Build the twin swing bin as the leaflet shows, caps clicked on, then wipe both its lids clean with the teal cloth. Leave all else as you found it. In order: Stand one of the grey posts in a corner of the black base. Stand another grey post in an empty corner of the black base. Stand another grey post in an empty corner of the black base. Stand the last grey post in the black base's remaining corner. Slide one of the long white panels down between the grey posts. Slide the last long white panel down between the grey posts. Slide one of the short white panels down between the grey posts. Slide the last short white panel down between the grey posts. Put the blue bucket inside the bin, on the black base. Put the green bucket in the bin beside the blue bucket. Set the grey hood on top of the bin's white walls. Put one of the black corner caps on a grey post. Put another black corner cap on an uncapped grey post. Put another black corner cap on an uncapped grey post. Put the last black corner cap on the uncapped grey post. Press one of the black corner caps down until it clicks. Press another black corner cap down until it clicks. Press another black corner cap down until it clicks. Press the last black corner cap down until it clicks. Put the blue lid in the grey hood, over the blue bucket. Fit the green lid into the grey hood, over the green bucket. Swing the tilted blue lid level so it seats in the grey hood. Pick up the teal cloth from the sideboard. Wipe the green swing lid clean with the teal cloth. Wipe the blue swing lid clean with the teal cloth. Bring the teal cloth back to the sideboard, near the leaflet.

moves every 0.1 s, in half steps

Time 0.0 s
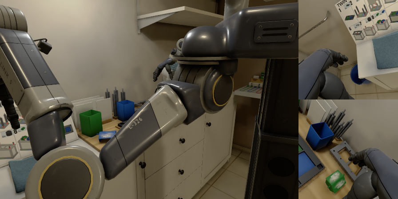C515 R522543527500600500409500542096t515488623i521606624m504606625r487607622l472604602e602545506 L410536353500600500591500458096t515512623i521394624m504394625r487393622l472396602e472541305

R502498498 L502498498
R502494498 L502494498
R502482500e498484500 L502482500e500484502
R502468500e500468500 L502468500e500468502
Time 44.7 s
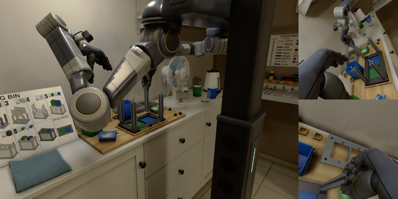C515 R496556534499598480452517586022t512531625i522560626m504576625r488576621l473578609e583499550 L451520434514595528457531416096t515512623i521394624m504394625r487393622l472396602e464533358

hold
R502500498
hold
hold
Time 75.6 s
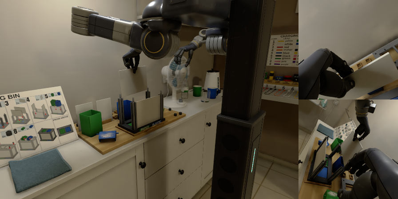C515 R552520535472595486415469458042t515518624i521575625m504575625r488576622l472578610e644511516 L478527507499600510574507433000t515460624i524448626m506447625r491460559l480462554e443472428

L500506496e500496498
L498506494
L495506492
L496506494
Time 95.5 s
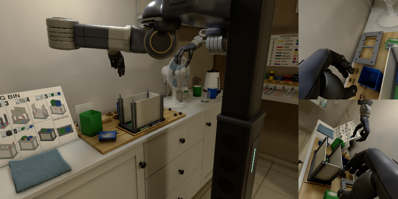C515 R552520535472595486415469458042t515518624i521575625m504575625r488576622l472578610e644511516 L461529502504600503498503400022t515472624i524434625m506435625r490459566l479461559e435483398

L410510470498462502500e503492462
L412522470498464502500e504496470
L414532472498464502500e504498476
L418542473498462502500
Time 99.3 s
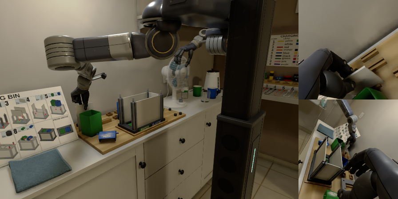C515 R552520535472595486415469458042t515518624i521575625m504575625r488576622l472578610e644511517 L410571486500600500570500429001t515463624i524447625m507447625r490459566l479461559e436499391

Lt505466482i496515492m498515490r500500497
Lt505463479i496518491m498518489l501500497
Lt505463479i495519491m498519489r500500497
Lr499500497l501499498
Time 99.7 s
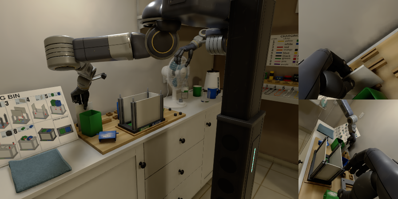C515 R552520535472595486415469458042t515518624i521575625m504575625r488576622l472578610e644511517 L410572486500600500570500429000t515460623i522447625m506448625r491460562l479461556e436499391

Lm498519488l500500498
Lr500500497l500500498
Ll501502499
hold
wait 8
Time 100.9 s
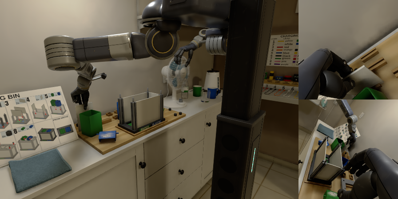C515 R552520535472595486415469458042t515518624i521575625m504575625r488576622l472578610e644511517 L410572486500600500570500429000t515461624i523448625m507448625r491460559l479462554e436499391

L502476498
L502452498
L500424498e498454496
L502404498e500444496
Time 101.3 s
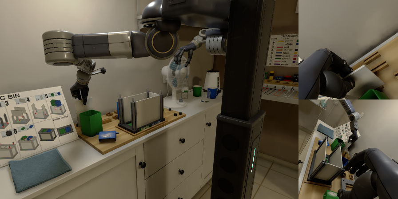C515 R552520535472595486415469458042t515518624i521575625m504575625r488576622l472578610e644511517 L410565486500600500570500429000t515461623i523448625m507448625r491460559l479462554e436493390

L502392498e502444496
L502392498e504446498
L502392498e506448500
L502392500500502500500e506462498
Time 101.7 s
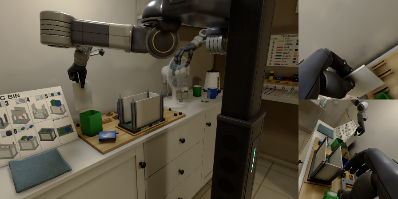C515 R552520535472595486415469458042t515518624i521575625m504575625r488576622l472578610e644511516 L410539486500600500570500429000t515461623i523448625m507448625r491460559l479462554e437481388

L506396498500506498500e502486502
L512406495500510498500e498508502
L528434494502520498500e499512492
L542466493502532498500
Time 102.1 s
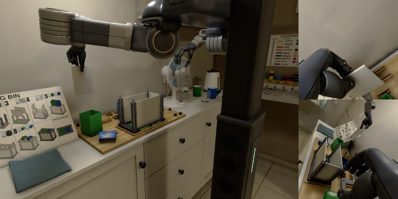C515 R552520535472595486415469458042t515518624i521575625m504575625r488576622l472578610e644511516 L414519486501600501564500423000t515461623i523448625m507448625r491460559l479462554e437480387

L548486493502538498500
L548496493502538498500
L548500493502538498500
L550500493502538496500
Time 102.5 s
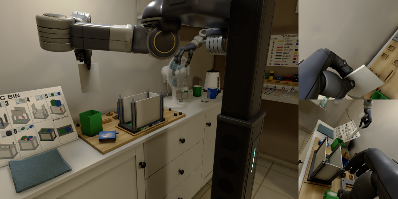C515 R552520535472595486415469458042t515518624i521575625m504575625r488576622l472578610e644511517 L424518485502600502539501408000t515461623i523448625m507448625r491460559l479462554e437485384

L550500493502538496500
L550500493502538498500e500520496
L550498495502538498500e500514498
L550498495502538496500
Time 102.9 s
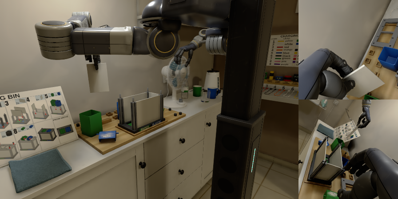C515 R552520535472595486415469458042t515518624i521575625m504575625r488576622l472578610e644511517 L435518484505600502511501401000t515461623i523448625m507448625r491460559l479462554e437489382

L550500495502538496500
L548500493502536498500
L548500493502536498500
L550498493502538496500
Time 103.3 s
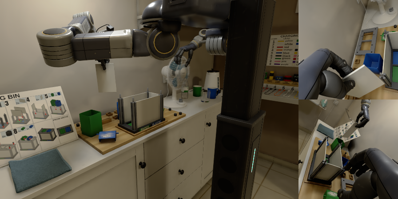C515 R552520535472595486415469458042t515518624i521575625m504575625r488576622l472578610e644511517 L445518483507600502483503402000t515461623i523448625m507448625r491460559l479462554e437495384

L550500493502538496500e497514518
L548500495502538498500e497512518
L550500495502538498500e497516520
L550500493502538496500e497516522
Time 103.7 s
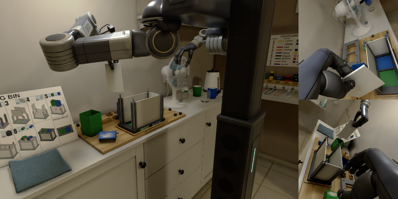C515 R552520535472595486415469458042t515518624i521575625m504575625r488576622l472578610e644511516 L456518482509600501455505411000t515461623i523448625m507448625r491460559l479462554e436498389

L550500493502538496500e498514524
L546500495502536498500e498512526
L538506496502530498500e498508526
L528512496500520498500
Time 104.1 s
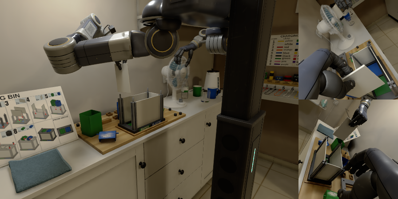C515 R552520535472595486415469458042t515518624i521575625m504575625r488576622l472578610e644511516 L465518482511599500435507424000t515461623i523448625m507448625r491460559l479462554e436500394

L514508495500510498500
L504502496
hold
hold
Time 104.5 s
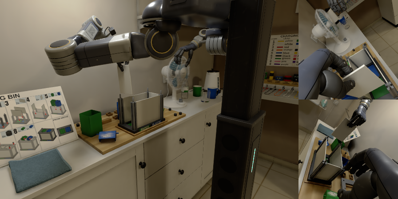C515 R552520535472595486415469458042t515518624i521575625m504575625r488576622l472578610e644511517 L468520481512599499430508429000t515461623i523448625m507448625r491460559l479462554e436501395

hold
L502506500498500500500
L504514502496502500500
L504518500
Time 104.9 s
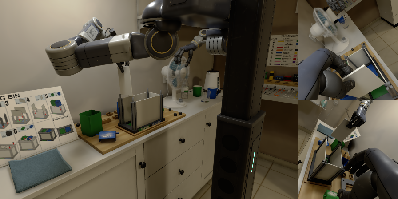C515 R552520535472595486415469458042t515518624i521575625m504575625r488576622l472578610e644511517 L468522482512599497430506429000t515461623i523448625m507448625r491460559l479462554e436502396

L502520498
L502518498
L502516496
L500512496
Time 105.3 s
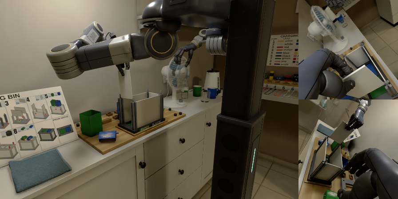C515 R552520535472595486415469458042t515518624i521575625m504575625r488576622l472578610e644511517 L468526482512599497429506429000t515461623i523448625m507448625r491460559l479462554e436504395

L500510498
L500508500
L500508498
L498506500
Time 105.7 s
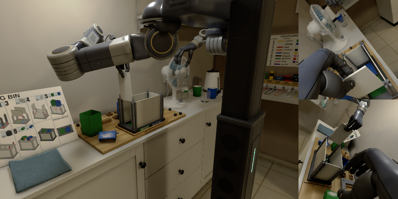C515 R552520535472595486415469458042t515518624i521575625m504575625r488576622l472578610e644511517 L468528482512599497430506429000t515461623i523448625m507448625r491460559l479462554e436506395

L498506500
L498508500
L500508498
L502508498
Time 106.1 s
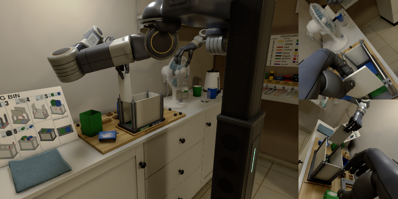C515 R552520535472595486415469458042t515518624i521575625m504575625r488576622l472578610e644511517 L467530482512599497430506429000t515461623i523448625m507448625r491460559l479462554e437507395

L502508496
L505512492502500504500e501500490
L509516487507500508500
L511520487509500507500
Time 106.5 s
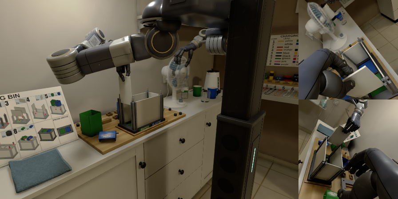C515 R552520535472595486415469458042t515518624i521575625m504575625r488576622l472578610e644511517 L469534481508600500429506430000t515461623i523448625m507448625r491460559l479462554e437508393

L511522487509500507500
L507512491
L504502496502500502500
hold
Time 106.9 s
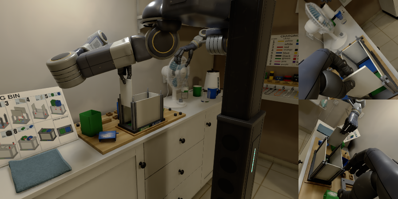C515 R552520535472595486415469458042t515518624i521575625m504575625r488576622l472578610e644511517 L470536480505600503429506430000t515461623i523448625m507448625r491460559l479462554e438511390

hold
L500516498500500498500
L500536496498500496500
L500558496e510528493
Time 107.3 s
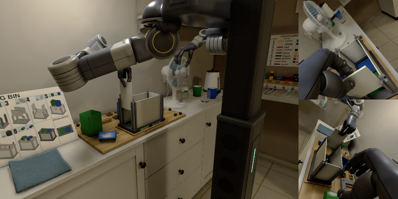C515 R552520535472595486415469458042t515518624i521575625m504575625r488576622l472578610e644511517 L470542480507600502429507430000t515461623i523448625m507448625r491460559l479462554e439513390

L500574498e513536489
L500582498e517542489
L502580498e519542491
L502564498e516532493
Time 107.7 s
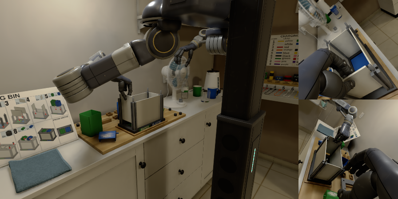C515 R552520535472595486415469458042t515518624i521575625m504575625r488576622l472578610e644511517 L470559480507600502429507430000t515461623i523448625m507448625r491460559l479462554e443522387

L502544498e512522495
L500528498e506512498
L500516498
L500508496
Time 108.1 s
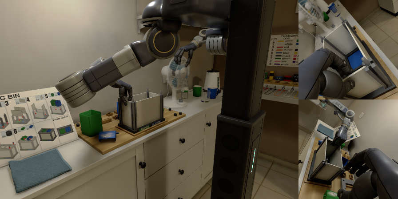C515 R552520535472595486415469458042t515518624i521575625m504575625r488576622l472578610e644511516 L470565480507600502429507430000t515461623i523448625m507448625r491460559l479462554e444525387

hold
hold
Lt504471486i497514494m498514492l500501500
Lt501490496i499505498m499505497l499500500
Lt500501500i500499500m500499500l500499500
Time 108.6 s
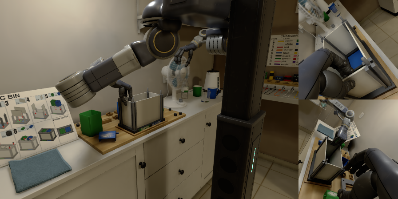C515 R552520535472595486415469458042t515518624i521575625m504575625r488576622l472578610e644511517 L470565480507600502429507430000t515461624i524448625m508448625r491460559l479462554e444525387

Lt499502500i499498500m499498500l500499500
Lt500503500i500497500m500497500l501500500
Lt500503500i500496500m500496500
Lt500510500i500489500m500489500r500500502l500500502
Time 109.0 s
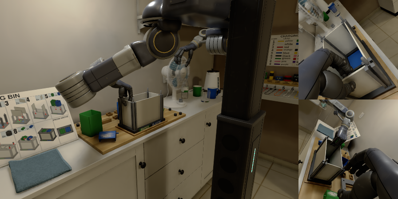C515 R552520535472595486415469458042t515518624i521575625m504575625r488576622l472578610e644511517 L470565480507600502429506430004t515464624i524445625m507445625r491460559l479462554e444525387

Lt500507500r500502503l500500503
Lr500500506
hold
Ll500500502
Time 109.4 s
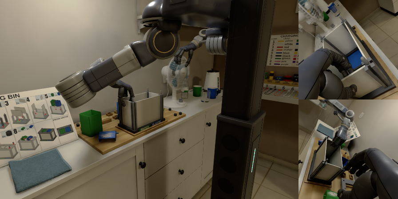C515 R552520535472595486415469458042t515518624i521575625m504575625r488576622l472578610e644511517 L470565480507600502429506430021t515471624i524435625m507435625r491460564l479462557e444525387

Lr499500502
L500496498
L500480498l500499501
L502462498
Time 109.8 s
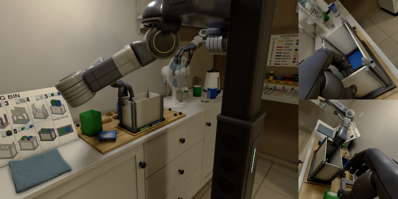C515 R552520535472595486415469458042t515518624i521575625m504575625r488576622l472578610e644511517 L470564480507600502429506430022t515472624i524435625m507435625r490460566l478462559e444525387

L502440498
L502424498e483464509
L502434498e483462509
L500456498
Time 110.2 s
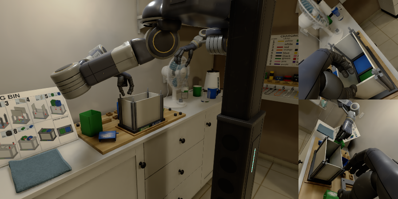C515 R552520535472595486415469458042t515518624i521575625m504575625r488576622l472578610e644511517 L470551480507600502429506430022t515472624i524435625m507435625r490460566l478461559e441518388

L500478498
L500492498
hold
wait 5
L502500498
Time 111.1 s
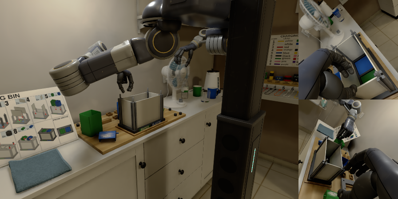C515 R552520535472595486415469458042t515518624i521575625m504575625r488576622l472578610e644511517 L470547480507600502429506430022t515472624i524435625m507435625r490460566l478461559e440516389

hold
L500500498
L500500498
Lt500501501i500498501
Lt500510503i499488503m499507496
Lt499524502i497474502m498518478
Lt500534500i494467499m499520462
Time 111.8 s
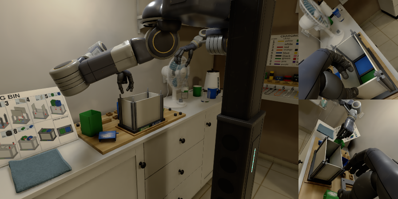C515 R552520535472595486415469458042t515518624i521575625m504575625r488576622l472578610e644511517 L470547480507600502429506430033t515481626i523423628m505443618r490460566l478461559e440517389

Lt500531497i495472496m500514461
Li494484496m501505474
Lm501502489
Lm501500494
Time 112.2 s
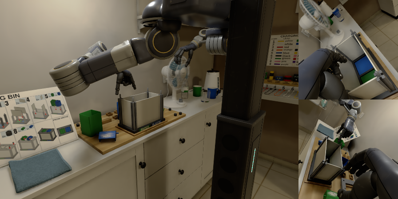C515 R552520535472595486415469458042t515518624i521575625m504575625r488576622l472578610e644511517 L470547480507600502429506430070t515511623i516395624m506457578r490460566l478461559e440517389

Lm500499496
L499498508500494500500t500488501i499508501
L496498528500484500500t501484501i500511501
L491498547500476500500t500485501i500512501
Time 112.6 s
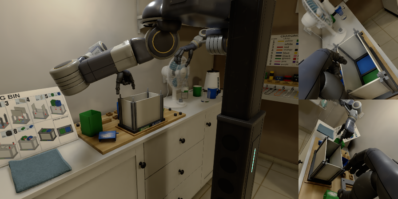C515 R552520535472595486415469458042t515518624i521575625m504575625r488576622l472578610e644511517 L469547483507600502433506426058t515502624i515402625m506456575r490460566l478461559e440516390

L488498561500468502500t500488500i500513500
L488498567500464502500t500486500i500513500e491482539
L488500567502464502500t500486500i500513500e493482543
L490508563502464502500t500495500e495484538
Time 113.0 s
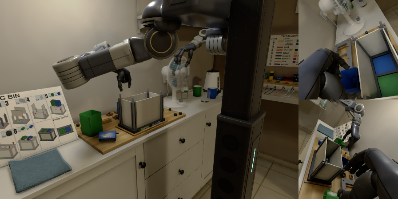C515 R552520535472595486415469458042t515518624i521575625m504575625r488576622l472578610e644511517 L466547498505600503454506411034t515486624i515418625m506456575r490460566l478461559e438513399

L492518559500462502500t501491499i501510499m500500499r500500499e499494540
L489528553500462502500t500501500i500503500r501500500e500498536
L491540549502462502500t500498500i500503500
L491548545502462502500t500492499i500509499r500500499
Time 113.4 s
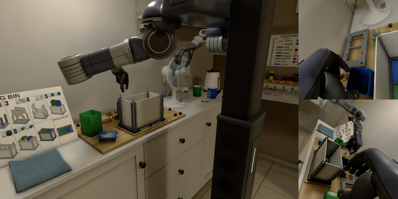C515 R552520535472595486415469458042t515518624i521575625m504575625r488576622l472578610e644511516 L464553510503600504481505402027t515482624i515424625m506456574r490460566l478461559e438512407

L493556541500462500500t501477495i502524495m500500497r500500497l501499498
L496554532500468500500t500495499i500505499m500500501r499500500l501500500
L497546520502478502500t499507501i499492501r500500501
L499534510502488502500t499514503m500500502
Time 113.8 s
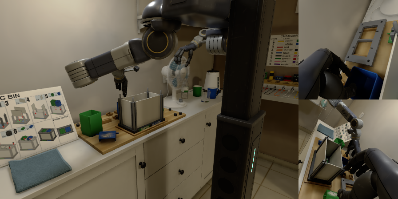C515 R552520535472595486415469458042t515518624i521575625m504575625r488576622l472578610e644511516 L462564518502600505504505400012t515472623i516434624m506456574r490460565l479461559e440517413

Ll500500501
Li500497501
hold
hold
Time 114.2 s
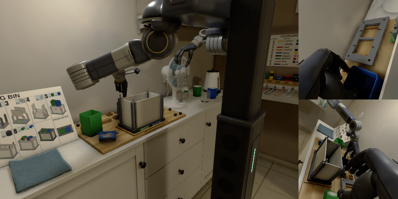C515 R552520535472595486415469458042t515518624i521575625m504575625r488576622l472578610e644511516 L462566519502600506505506400025t515481625i515425626m506456574r490460566l479461560e441518414

L500512498e500498502
L500528498
L500540498
L500548496
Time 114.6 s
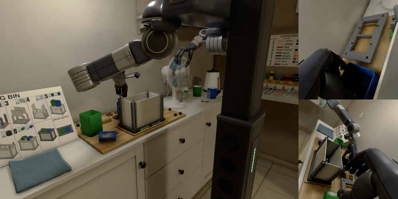C515 R552520535472595486415469458042t515518624i521575625m504575625r488576622l472578610e644511516 L462572519502600505505505400025t515481625i515425626m506456574r490460566l479461560e442520414

L500542496500500500500
L500530496
L502514498
L500504498
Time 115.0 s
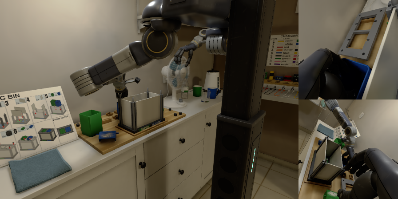C515 R552520535472595486415469458042t515518624i521575625m504575625r488576622l472578610e644511516 L462579519502600505505505400025t515481625i515425626m506456574r490460566l479461560e443524413

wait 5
L500496496
hold
L500498498
hold
hold
